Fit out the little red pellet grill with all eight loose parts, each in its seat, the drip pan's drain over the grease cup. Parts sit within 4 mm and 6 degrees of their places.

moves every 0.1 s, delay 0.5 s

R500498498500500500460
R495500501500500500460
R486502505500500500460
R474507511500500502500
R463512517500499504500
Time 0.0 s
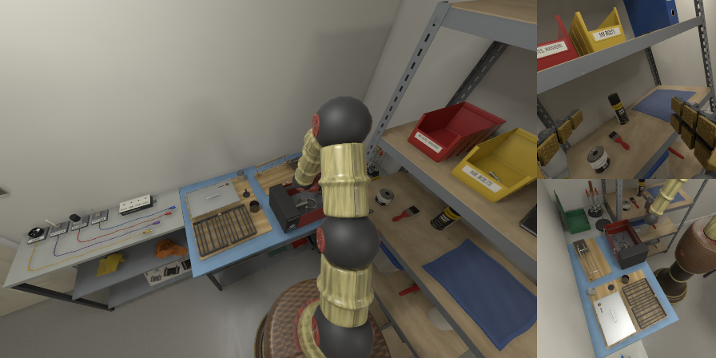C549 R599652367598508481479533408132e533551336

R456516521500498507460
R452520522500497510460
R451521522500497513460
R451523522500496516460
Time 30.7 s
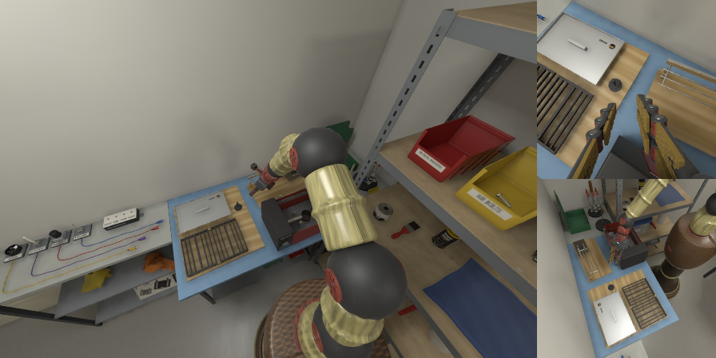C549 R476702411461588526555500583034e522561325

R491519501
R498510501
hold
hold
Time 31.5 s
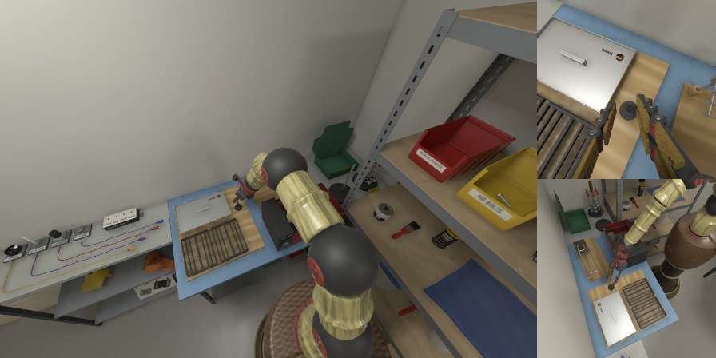C549 R454723414460587530560500580034e507580332

hold
R503499499
R502498499
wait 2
R499507501
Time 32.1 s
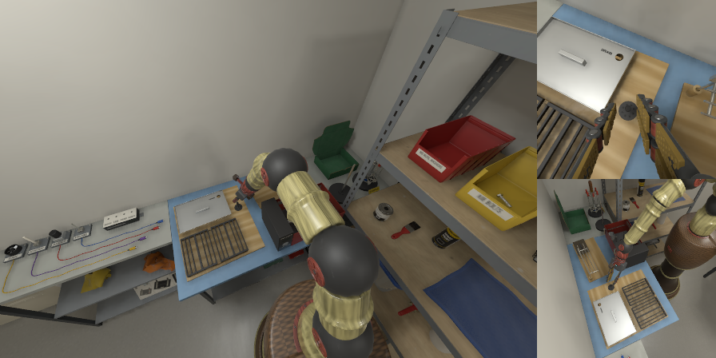C549 R454723414460587530560500580034e507581332

R497516503
R496523503
R496522504500500500466
R497519502
R499513500
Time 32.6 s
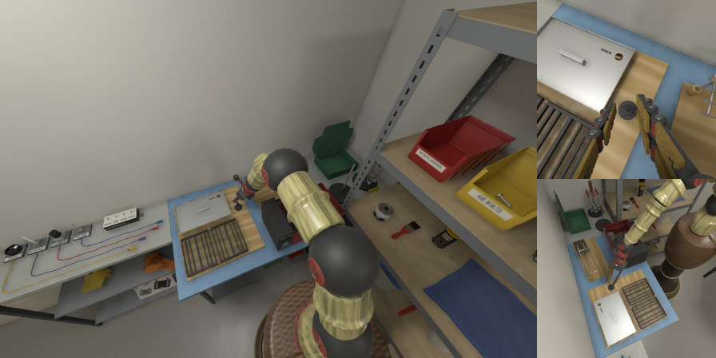C549 R454723414460587530560500580034e508581332

R501506499
hold
R501498499
hold
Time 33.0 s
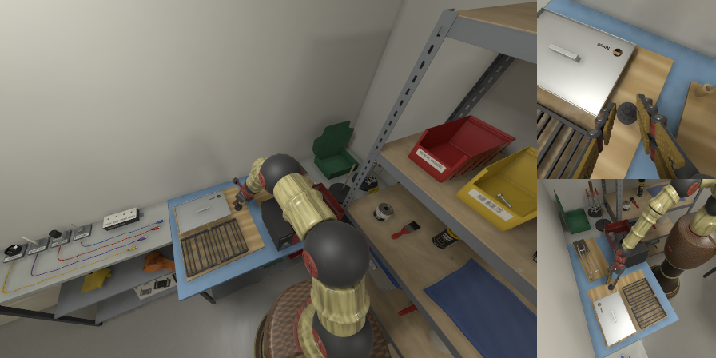C549 R452733416460587530560500580034e506588336

hold
hold
hold
hold
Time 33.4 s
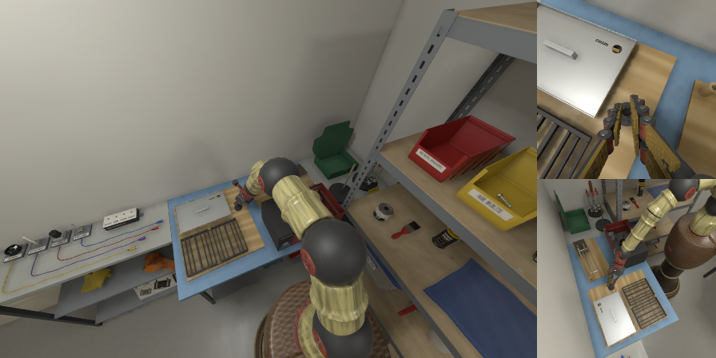C549 R452736416460587530560500580012e505592337

R503489499
R506479500
R517470502500501500500
R529467503500502501500
R539464505500505501500
R544462505501507501500
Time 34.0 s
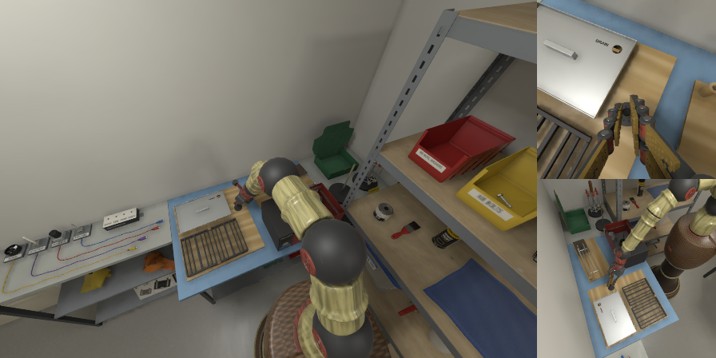C549 R452736416460587530560500580012e505592336

R546462504501508501500
R546463503501508501500
R546464503500509500500e522475489
R547465502500509500500e522476488
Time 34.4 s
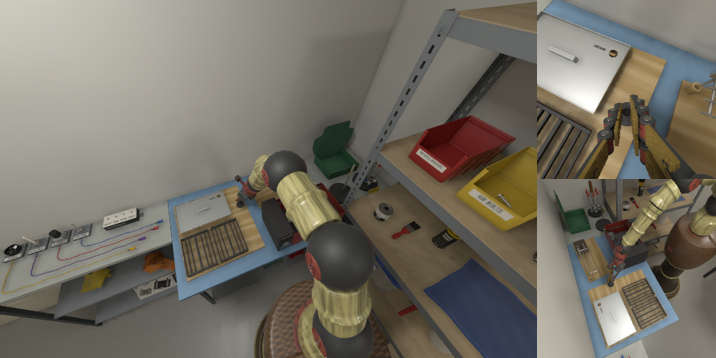C549 R458726417461587531562500579012e510584334

R548464501500509500500
R550466498500509500500
R551469494500509500500
R551472489500509500500
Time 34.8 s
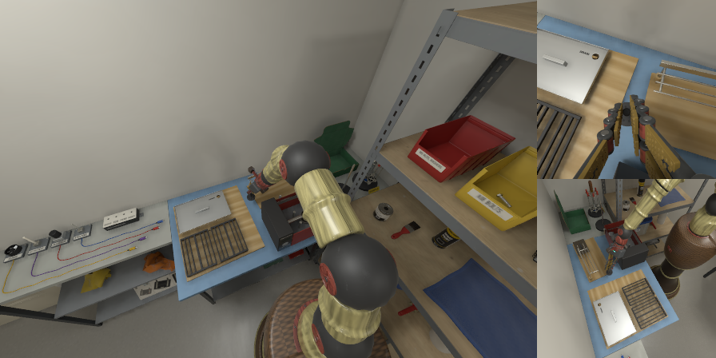C549 R475711419462585536569500572012e519572329

R552478484499509500500
R553486480499509499500
R553497476499509499500
R551506474499510499500
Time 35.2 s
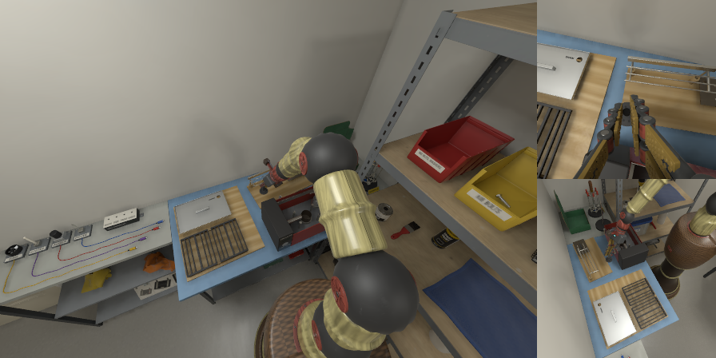C549 R494698420467585541578500563012e528561321

R550515473498510499500
R548521473498509499500
R545527474498508499500
R542531476499508499500
